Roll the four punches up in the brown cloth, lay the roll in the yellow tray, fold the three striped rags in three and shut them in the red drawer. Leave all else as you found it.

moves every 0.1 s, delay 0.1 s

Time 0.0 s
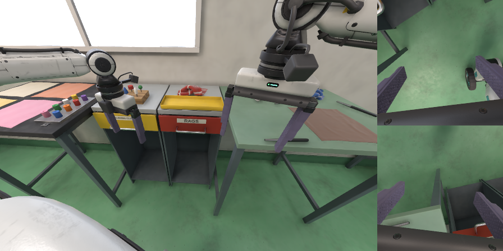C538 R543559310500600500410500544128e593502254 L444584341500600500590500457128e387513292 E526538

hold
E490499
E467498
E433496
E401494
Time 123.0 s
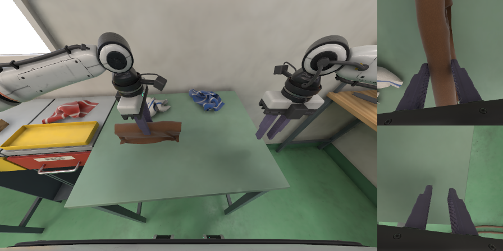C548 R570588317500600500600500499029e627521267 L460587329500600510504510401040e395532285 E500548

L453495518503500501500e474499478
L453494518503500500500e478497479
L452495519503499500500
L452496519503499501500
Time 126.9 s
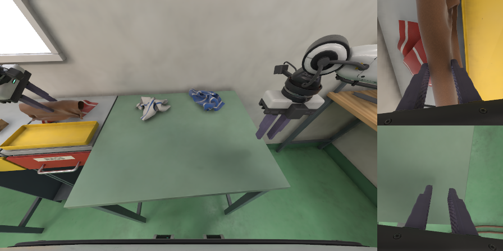C548 R570588317500600500600500499029e627521267 L349589360497594534508534406040e379534268 E500548

hold
hold
hold
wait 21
L500506499
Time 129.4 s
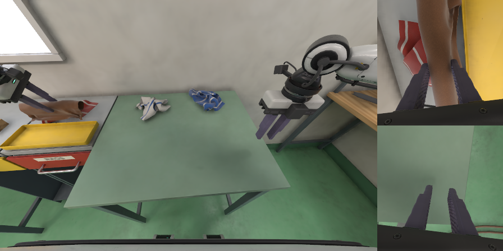C548 R570588317500600500600500499029e627521267 L349589360497594534508534406040e379534268 E500548

L500513499
L500516497
L501514493e494504491
Re500502501 L502513488499500500500e491503487
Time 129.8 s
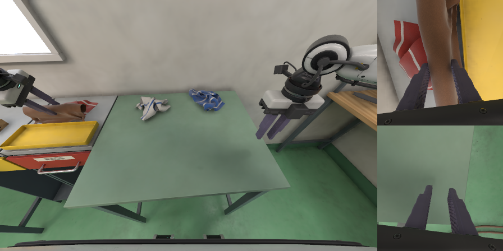C548 R570588317500600500600500499029e627520267 L349596359497594534508534406040e377537265 E500548

L502512483498500499500e491503485
L502511480496500499500e492501487
L502508479496500499500
L502506478495500499500
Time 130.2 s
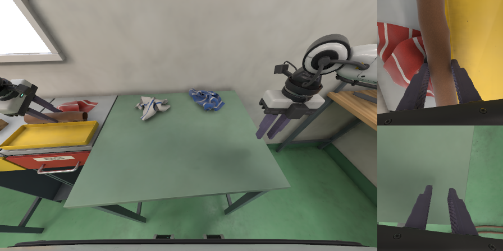C548 R570587317500600500600500498029e627521267 L349601352497595530509530405039e374537259 E500548

L503505478494501499500
L503505479493501499500
L501506480493500500500
L502506482492500499500
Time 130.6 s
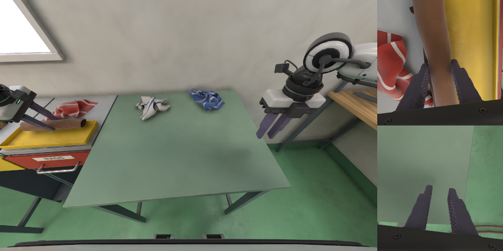C548 R570587317500600500600500498029e627521267 L350604343499598521508521403039e372537256 E500548

L502507483491500499490
L501509485491500499500
L500511486491500500500
L500509487491500500500
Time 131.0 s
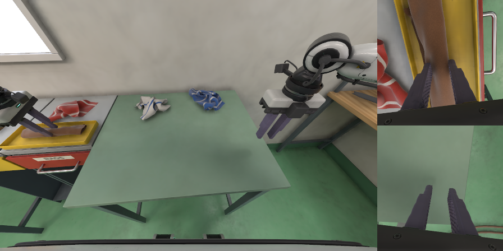C548 R570587317500600500600500499029e627521267 L351607336500600509509509401031e373538259 E500548

L501506489492500500500
L500506492494500500500
hold
L499507494497500500495
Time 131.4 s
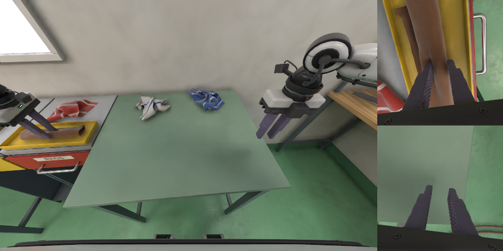C548 R570587317500600500600500499029e627521267 L351608334500600502509502400028e375538261 E500548

hold
hold
hold
L499503496
L500499498497500500510
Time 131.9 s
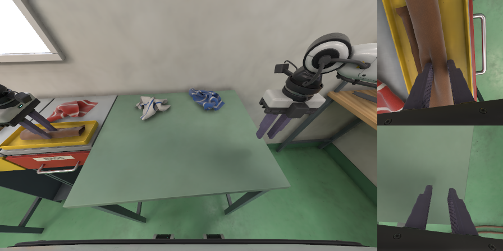C548 R570587317499600500600501499029e627521267 L351607334500600503509503400028e375538262 E500548

hold
L500499498498500500506
L500499497
L500499498
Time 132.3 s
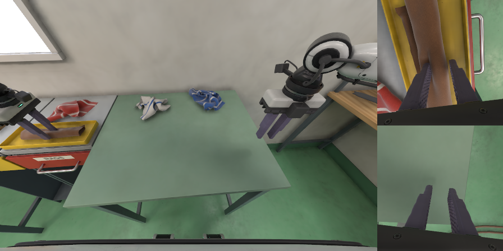C548 R570587317500600500600500498029e627521267 L351607334500600500509500400038e375537263 E500548

L500499498
L500498498500500500508
L500494499
L500488500500500500511
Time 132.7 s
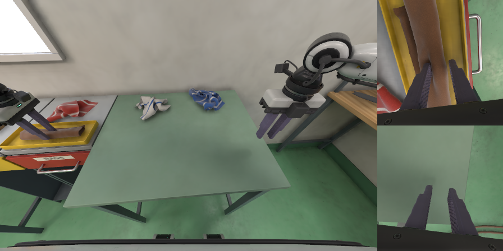C548 R570587317500600500600500499029e627521267 L351606333500600500508500400033e375537261 E500548

L500480501
L500476501
L500483500
hold
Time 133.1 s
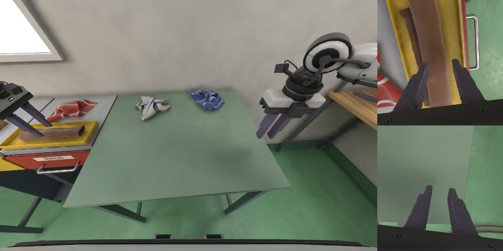C548 R570587317500600500600500499029e627521267 L351598333500600500508500400044e375534262 E500548

hold
hold
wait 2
L500501501
hold
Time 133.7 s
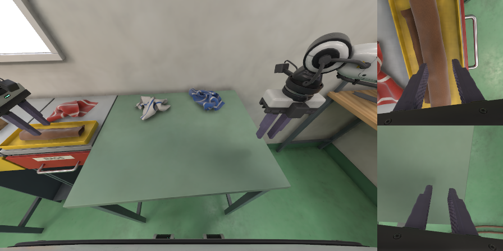C548 R570587317500600500600500499029e627521267 L351597333500600500508500400044e375534262 E500548

L500501500
hold
hold
L501485506505499501500
L503471514510500502497
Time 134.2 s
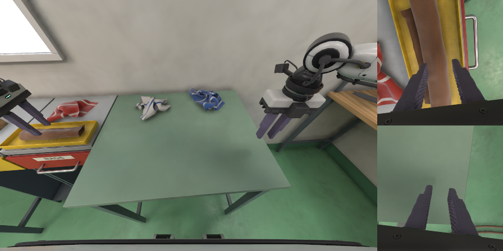C548 R570587317500600500600500499029e627521267 L351597333500600501509501400044e374534261 E500548

L506467523511500503500e498489496
L508470532511500503500e503490507
L512476540511500503500e507494513
L513482541511500503500e509496516
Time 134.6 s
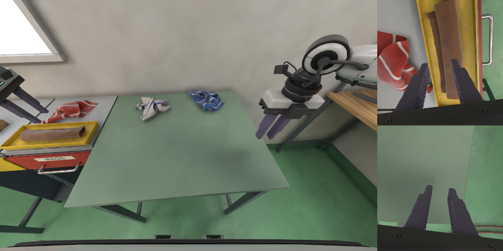C548 R570588317500600500600500499029e627521267 L354584345496598518508518402041e375531262 E500548

L515489539511500503500e507499513
L514493533510500503500e505501508
L509497520507500502500e501500502
R500500500
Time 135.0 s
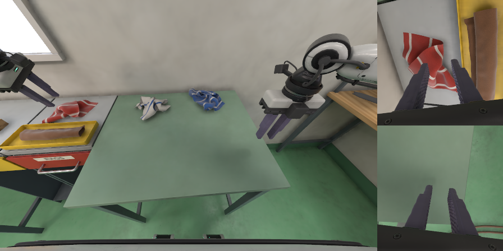C548 R570587317500600500600500498029e627521267 L360579361491594532507532406041e378530266 E500548

hold
hold
L502502505502494496497
L503504509504487491496
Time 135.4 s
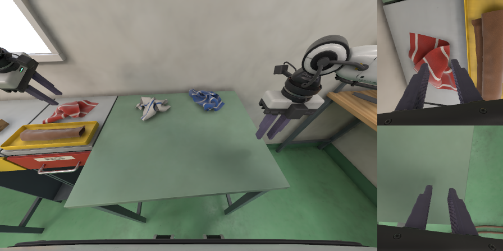C548 R570588317500600500600500499029e627521267 L361580362491594533509534406041e378531266 E500548

L504506512505485490500
L504506513505485490500
L504507514505485490500
L503508515505485491497
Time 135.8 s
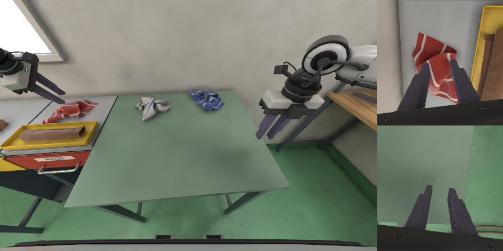C548 R570588317500600500600500499029e627521267 L362582367498592539535537414037e379533268 E500548

L503509515505484491500
L504509516505485490500
L503510516506485490500
L502511516505485491500
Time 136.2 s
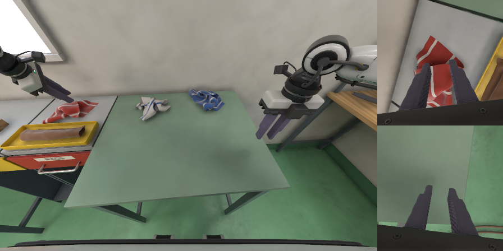C548 R570588317500600500600500499029e627521267 L364586374501589545560536428034e381536271 E500548

L502512516505485491500
L503512516505485490496
L502512516505485490500
L502512516505485491495
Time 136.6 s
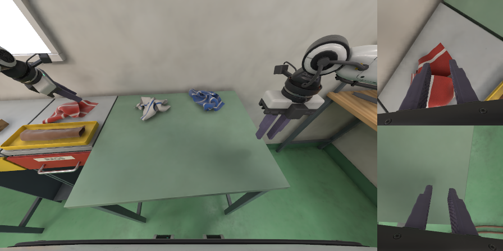C548 R570588317500600500600500499029e627521267 L365591381503585552580530447032e383540274 E500548

L501513515506484491500
L501513514506485490500
L501513514505485490500
L501513514505485491497e504504504
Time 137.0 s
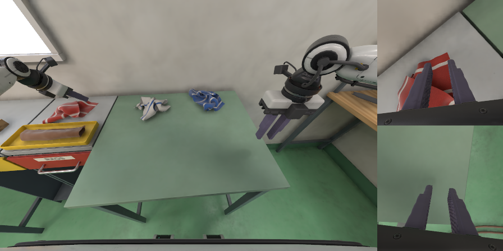C548 R570588317500600500600500499029e627521267 L365597388502580560593520470029e386544276 E500548

L501513513505485491500e504505503
L499512511505485490500
L500513510505485490500
L500512509505486491500
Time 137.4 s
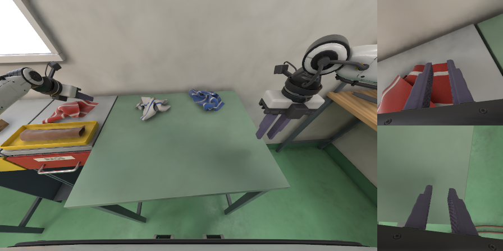C548 R570588317500600500600500499029e627521267 L365603393499576565600507494026e388547277 E500548

L500511508503491495500
L499510507501496498497
L500506504
L500502501
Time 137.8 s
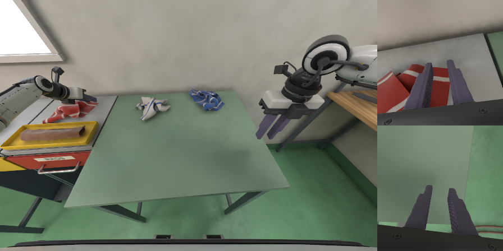C548 R570588317500600500600500499029e627521267 L365608396497573568600499506026e391549280 E500548

hold
hold
hold
hold
L499503500500500500503
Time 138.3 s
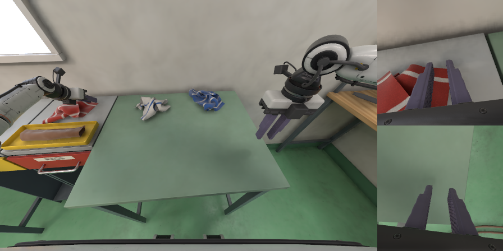C548 R570588317500600500600500499029e627521267 L365608396497573568600500506023e391549280 E500548

L499507501500500500506
L499509502
L499507501
L499504501
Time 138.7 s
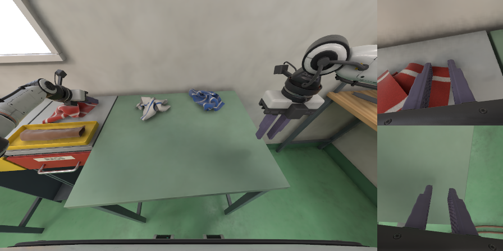C548 R570588317500600500600500499029e627521267 L365611397497573568600499506029e393550281 E500548

L499503500
hold
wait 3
L500503499500500500495
L499503499
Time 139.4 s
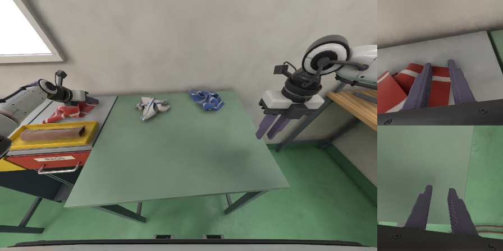C548 R570588317500600500600500499029e627521268 L365611397497573568600500506029e393550281 E500548

hold
hold
hold
hold
L499503500499500500496
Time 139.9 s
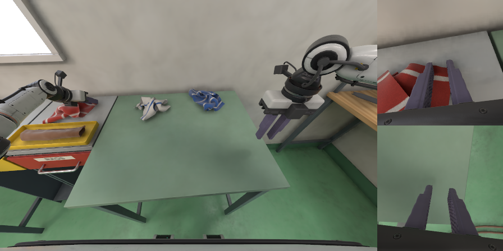C548 R570588317500600500600500499029e627521268 L365611397496572569600500506024e393551281 E500548

hold
hold
hold
L499503499499500500496
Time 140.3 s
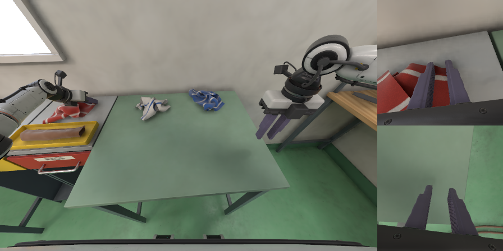C548 R570588317500600500600500499029e627521268 L364611397496573569600500506020e394550282 E500548

hold
L499503499
hold
L499503499499500500496
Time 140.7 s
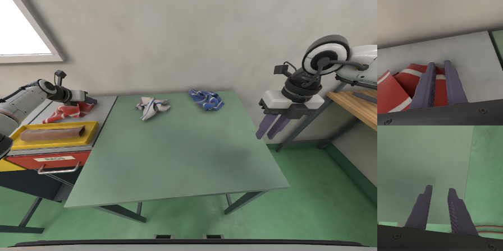C548 R570588317500600500600500499029e627521268 L364611397497573568600499506016e394550282 E500548

hold
hold
hold
L499503499500500500497
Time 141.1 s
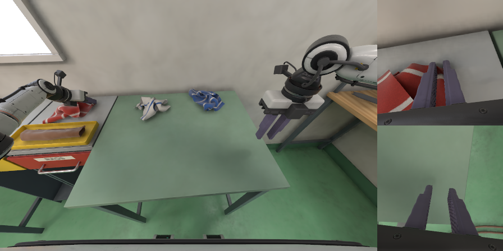C548 R570588317500600500600500499029e627521268 L364611397497573568600499506012e394550282 E500548

L499503499500500500497
L499503499
hold
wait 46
L499503499499500500497
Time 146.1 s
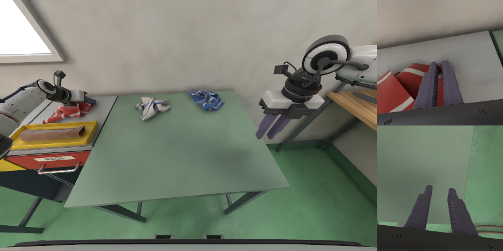C548 R570588317500600500600500499029e627521268 L364611397497573569600499506009e394550282 E500548

hold
hold
L499503499
L499503500499500501504
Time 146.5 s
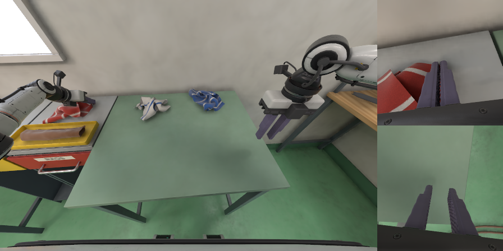C548 R570588317500600500600500499029e627521268 L363611397497573569600499506003e394550282 E500548

hold
hold
hold
L499503499499500500495
hold
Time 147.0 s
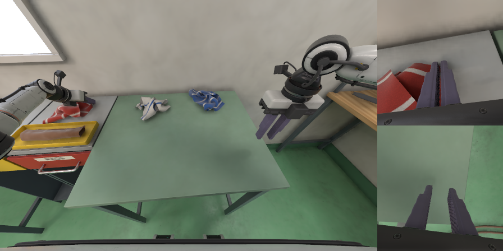C548 R570588317500600500600500499029e627521268 L363611397496573568600500506004e395550283 E500548

hold
hold
hold
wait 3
L500489496501500502500
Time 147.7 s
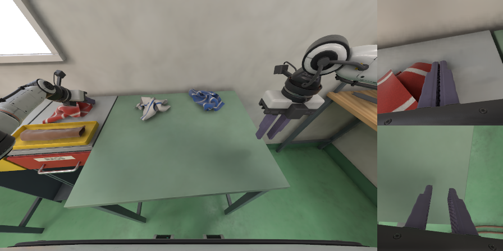C548 R570588317500600500600500499029e627521268 L363611397496573568600500506002e395550283 E500548

L500476492502500503500
L501467489503500504500
L503463489503501505500
L502461490502502507500
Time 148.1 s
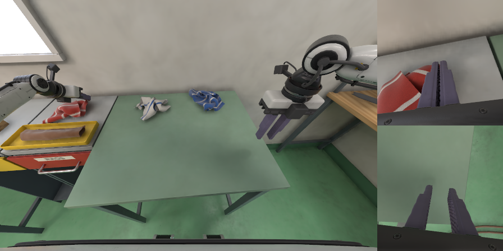C548 R570588317500600500600500499029e627521267 L364597393491570571600507506002e382546271 E500548

L501459491502502508500e485482484
L501458491501502510500e488481485
L501457492501503511500
L501456492501505512500
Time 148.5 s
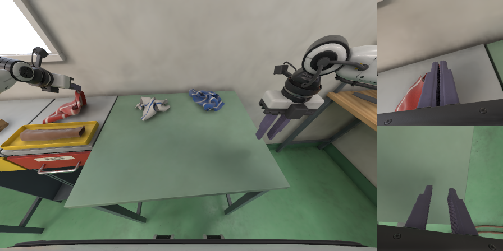C548 R570588317500600500600500498029e627521267 L364579389483566573598522503002e377538265 E500548

L501454493501506513500
L501454493500506514500
L501455493500506514500
L502456492500507513500
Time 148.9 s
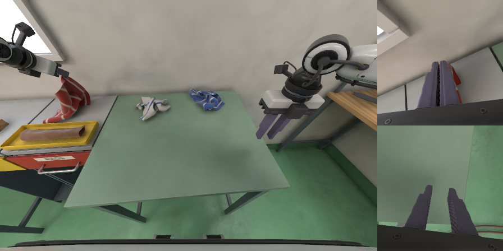C548 R570588317500600500600500499029e627521267 L365558386477561575591541494002e375533261 E500548

L503456492499508513500
L505456492499509515500e499485497
L507456493499509515500
L508457493499509515500
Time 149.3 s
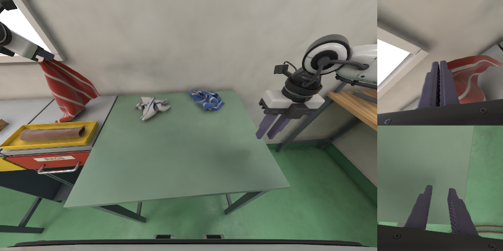C548 R570588317500600500600500499029e627521267 L367539382474557578578560482002e374527260 E500548

L510459493498510516500
L510461493498510516500
L511464493498509515500
L512467493497509514500
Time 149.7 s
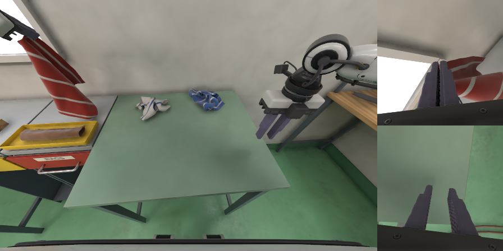C548 R570588317500600500600500499029e627521267 L371521379473553580558576470002e375522261 E500548

L513470493497509514500
L514472493497509513500
L516473494498509512500
L517475494498509512500e503487500
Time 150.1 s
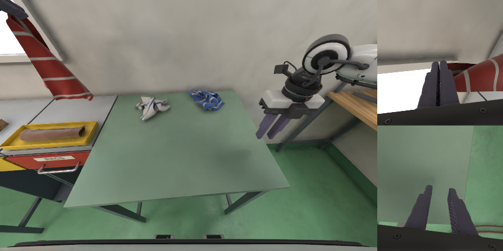C548 R570588317500600500600500499029e627521267 L377508376474551582537584460002e377518262 E500548

L518478494497510511500
L518480493497510511500
L518482494498509510500
L513488496499506507500
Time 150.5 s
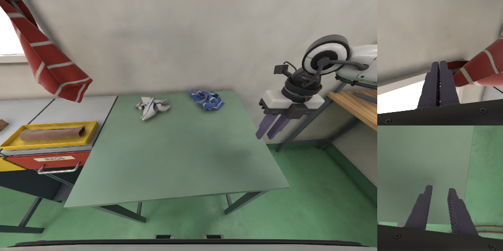C548 R570588317500600500600500499029e627521267 L385500373477550583516586452002e378513263 E500548

L506494499
hold
hold
hold
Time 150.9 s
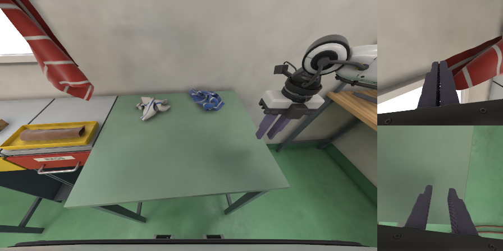C548 R570588317500600500600500499029e627521267 L387498372478550584513587452002e379512263 E500548

hold
hold
hold
hold
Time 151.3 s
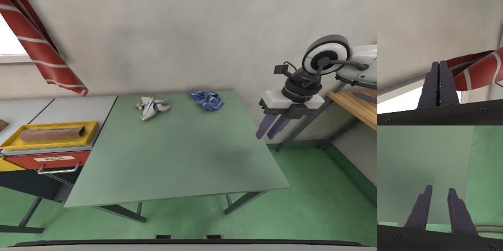C548 R570588317500600500600500499029e627521267 L387498372478550584513587452002e379513263 E500548

hold
hold
hold
hold
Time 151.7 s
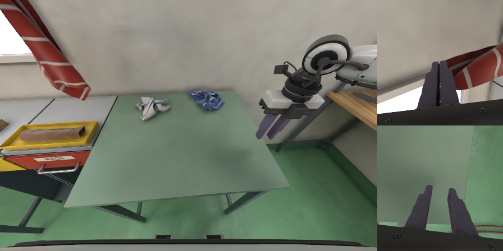C548 R570588317500600500600500499029e627521267 L387498372478550584513587452002e379513263 E500548

hold
hold
hold
hold
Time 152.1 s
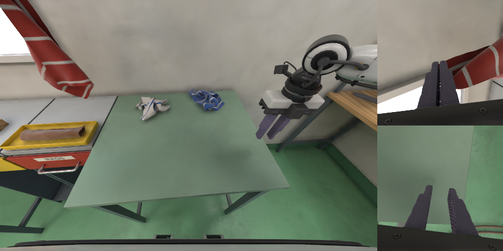C548 R570588317500600500600500499029e627521267 L387498372478550584513587452002e379513263 E500548

hold
hold
hold
hold
